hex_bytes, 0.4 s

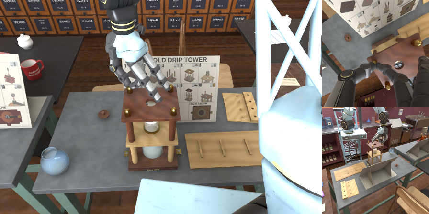R -96 433 539, 0 100 0, 88 1 -48, 0, tips 0 -11 174, 30 117 163, 0 9 177, -30 120 161. Camera 765, 0 71 70, 100 -1 0

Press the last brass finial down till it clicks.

7B57C66007FD8007D79A78006358218008527BB800A108258008327D0
